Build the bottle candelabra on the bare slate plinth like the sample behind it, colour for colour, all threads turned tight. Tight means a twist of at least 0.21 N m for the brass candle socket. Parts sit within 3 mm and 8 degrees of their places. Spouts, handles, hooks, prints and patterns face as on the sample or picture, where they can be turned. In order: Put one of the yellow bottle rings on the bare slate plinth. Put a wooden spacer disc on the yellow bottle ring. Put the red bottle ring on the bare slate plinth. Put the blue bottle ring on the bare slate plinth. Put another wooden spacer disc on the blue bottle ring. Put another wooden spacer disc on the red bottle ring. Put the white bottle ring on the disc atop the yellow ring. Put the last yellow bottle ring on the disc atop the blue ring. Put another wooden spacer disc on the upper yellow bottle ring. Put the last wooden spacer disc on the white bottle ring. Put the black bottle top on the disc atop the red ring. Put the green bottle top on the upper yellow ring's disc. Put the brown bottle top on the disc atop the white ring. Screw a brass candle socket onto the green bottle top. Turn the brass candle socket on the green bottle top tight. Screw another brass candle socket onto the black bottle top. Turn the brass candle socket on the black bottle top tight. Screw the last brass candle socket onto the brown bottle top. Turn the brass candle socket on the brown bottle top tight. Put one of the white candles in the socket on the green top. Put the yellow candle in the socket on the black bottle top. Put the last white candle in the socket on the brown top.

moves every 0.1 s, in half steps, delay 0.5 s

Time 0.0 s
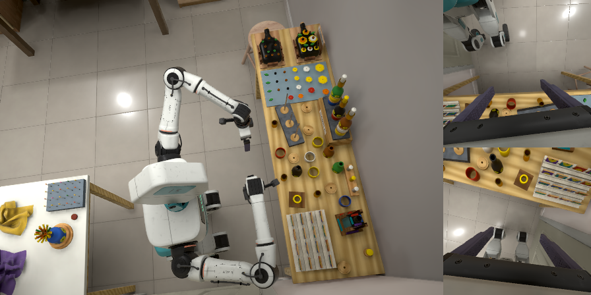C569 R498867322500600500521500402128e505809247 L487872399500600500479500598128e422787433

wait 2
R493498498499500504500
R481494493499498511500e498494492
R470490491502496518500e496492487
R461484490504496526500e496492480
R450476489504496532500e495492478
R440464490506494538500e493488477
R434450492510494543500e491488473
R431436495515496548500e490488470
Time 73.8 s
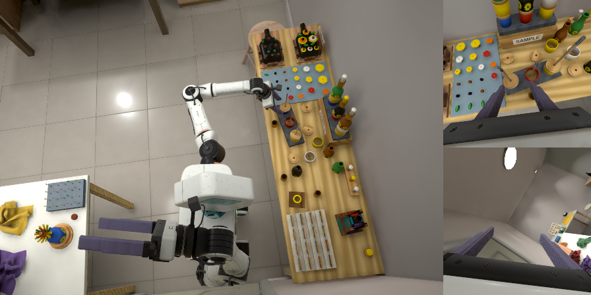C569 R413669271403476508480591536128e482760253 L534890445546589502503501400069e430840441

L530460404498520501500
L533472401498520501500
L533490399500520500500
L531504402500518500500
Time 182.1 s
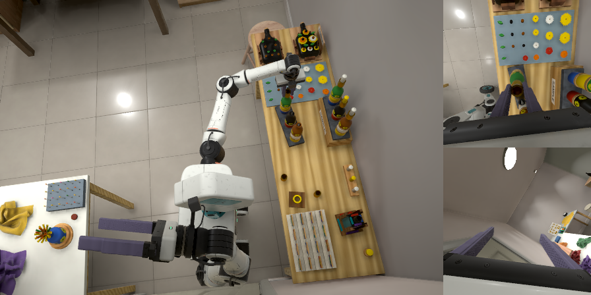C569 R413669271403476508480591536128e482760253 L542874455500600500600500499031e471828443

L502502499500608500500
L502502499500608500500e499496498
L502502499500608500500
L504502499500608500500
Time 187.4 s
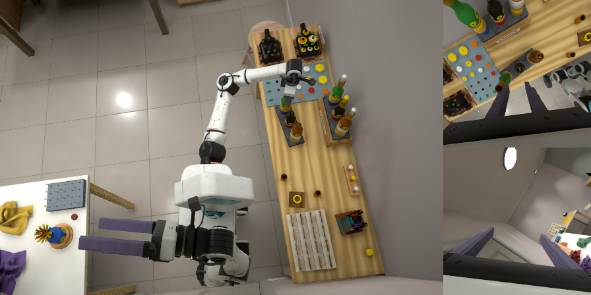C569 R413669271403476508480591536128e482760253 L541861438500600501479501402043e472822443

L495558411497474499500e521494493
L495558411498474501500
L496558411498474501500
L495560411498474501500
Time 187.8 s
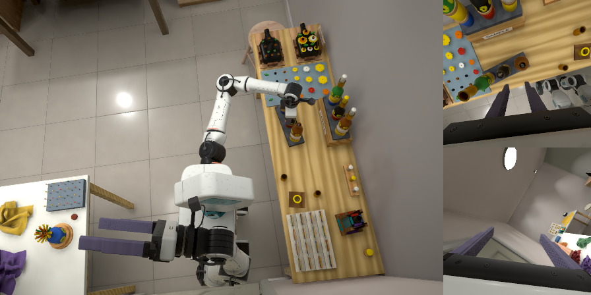C569 R413669271403476508480591536128e482760253 L540873418500600501498501400040e472825443

L495558411499476498500
L495556411499478498500
L495558411498478501500
L495556413498480501500e567502461
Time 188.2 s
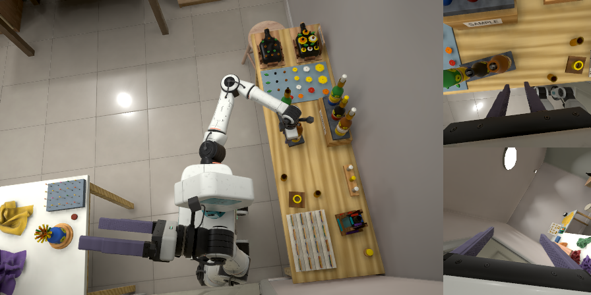C569 R413669271403476508480591536128e482760253 L538888396499600500521500402040e480824440

L495552420499484498500
L496544436499488498500
L498536461498492501500
L499524484
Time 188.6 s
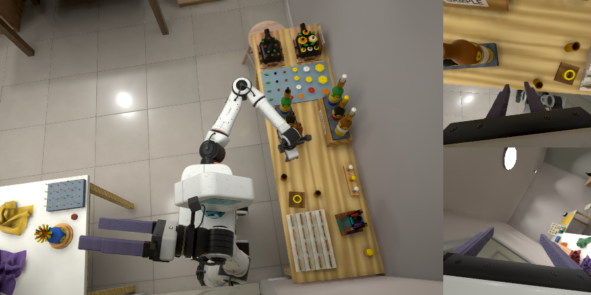C569 R413669271403476508480591536128e482760253 L537901377500600500538501407040e493824434

hold
L500502500499500498500
hold
hold
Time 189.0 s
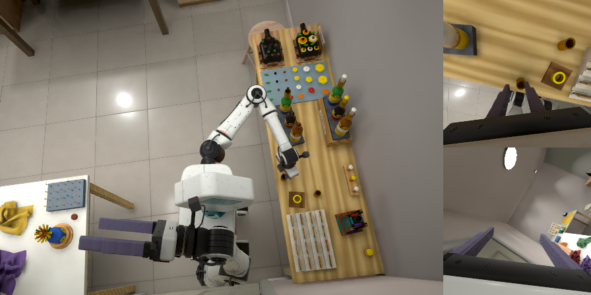C569 R413669271403476508480591536128e482760253 L536911362500600501547501412040e504825427

L500510500
L500524500
L502534499
L503534501
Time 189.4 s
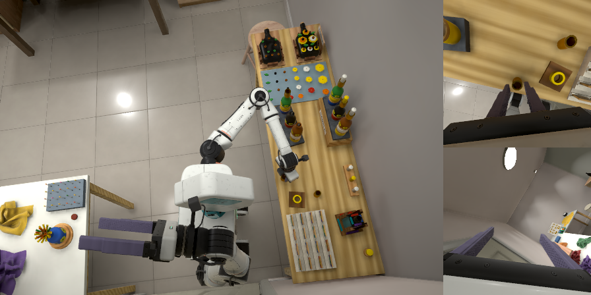C569 R413669271403476508480591536128e482760253 L536914360500600500549500413040e505827426

L501530502
L500522500
hold
L500502500
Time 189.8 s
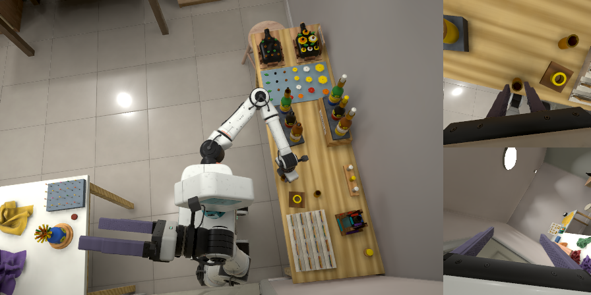C569 R413669271403476508480591536128e482760253 L536917360500600500549500413040e506829426

hold
L500500500500500500460
hold
hold
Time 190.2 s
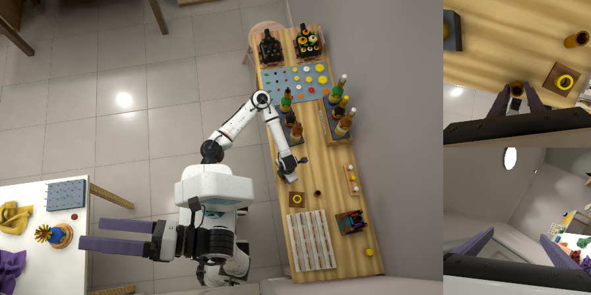C569 R413669271403476508480591536128e482760253 L536923360500600500548500413040e507831425

hold
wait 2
L500488500
L500468500e495482504
L502448512e485472511
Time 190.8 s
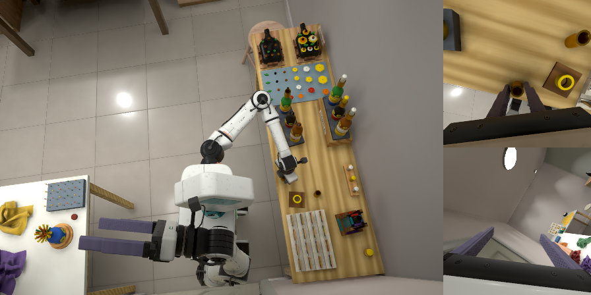C569 R413669271403476508480591536128e482760253 L536923360500600500548500413031e507831425

L503434528500496500500e468470525
L504426545500494500500e454472534
L506424559501494502500
L508422565501494502500
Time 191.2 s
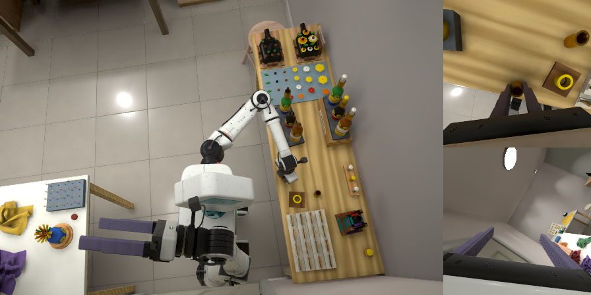C569 R413669271403476508480591536128e482760253 L536920360500600500548500413031e506830426

L509420566501492502500
L506420565500490500500
L506422565502490499500
L507424567503492501500
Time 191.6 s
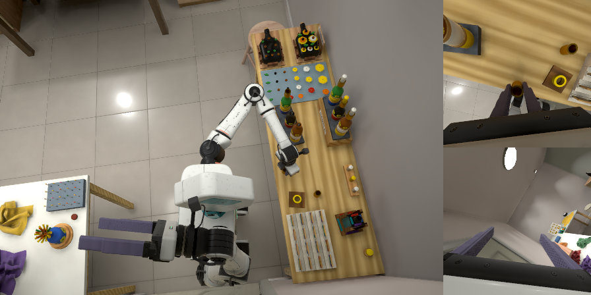C569 R413669271403476508480591536128e482760253 L537904369500600499551499414031e497824432

L508426571501492502500
L510434577500490500500
L511444585502490499500
L511458591503490501500
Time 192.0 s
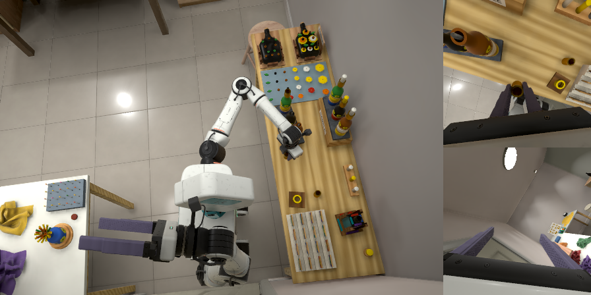C569 R413669271403476508480591536128e482760253 L539889382500600499556499417031e488822437

L512472597503492501500e475500508
L513486599502492499500e479504507
L510498598502492499500e481508506
L509516585502494499500e485510505
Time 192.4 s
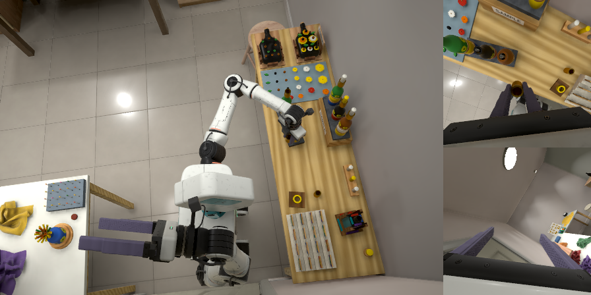C569 R413669271403476508480591536128e482760253 L541872401500600499562499422031e479821441

L508534565502496499500
L506544538502496499500
L503544516
L501532504
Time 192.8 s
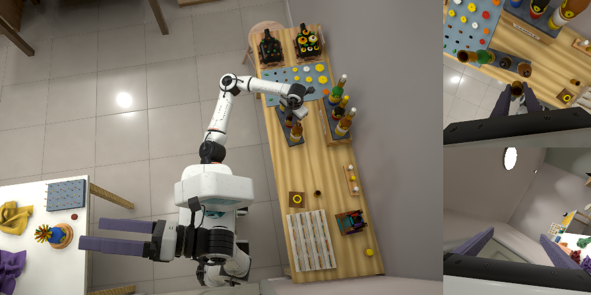C569 R413669271403476508480591536128e482760253 L543869422500600499567500426031e474822442

L500516500
hold
hold
hold
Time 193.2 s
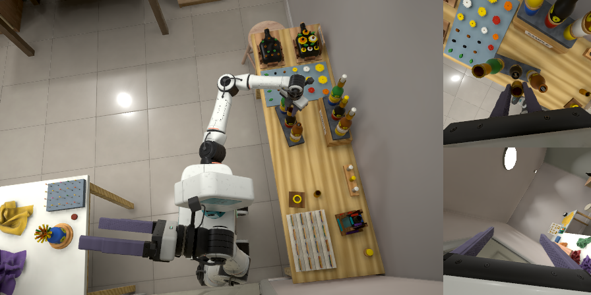C569 R413669271403476508480591536128e482760253 L545877432499600500569500428031e472825443

L509500510
L516500518
L516500516
L512502511
L506506506
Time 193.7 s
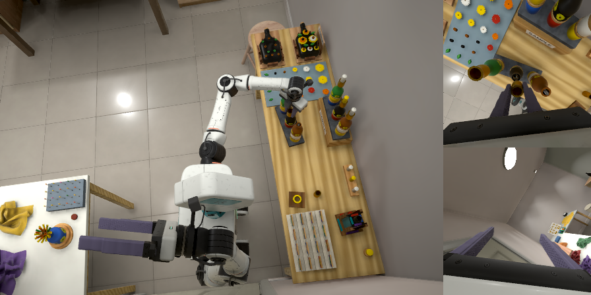C569 R413669271403476508480591536128e482760253 L545879432500600500569500428031e472825443

L501510502
L500512500
L500512500
L500514500
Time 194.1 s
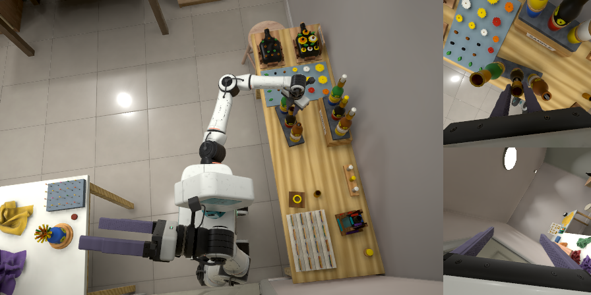C569 R413669271403476508480591536128e482760253 L547879435500600499569500428031e474825442

L500514500
L500508500
hold
hold
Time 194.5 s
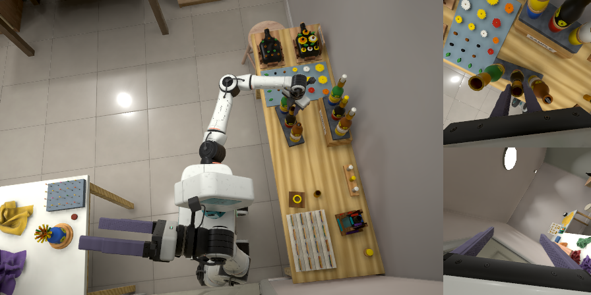C569 R413669271403476508480591536128e482760253 L548881435500600500569500428031e474825442

L500502500500542500500
L500502500500584500500
L500502500500598500500
L498502501500600500500
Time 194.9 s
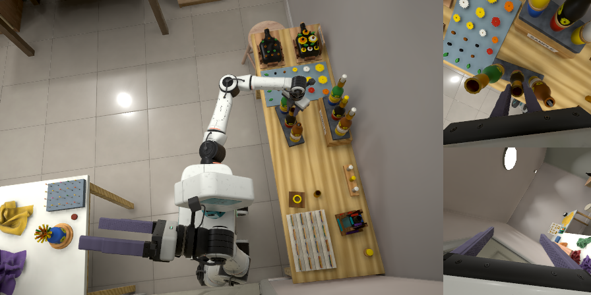C569 R413669271403476508480591536128e482760253 L548884435500600500569500428031e474826443

L498502501500600500500e494496500
L498502501500600500500
L498502501500600500500
L498502501500602500500
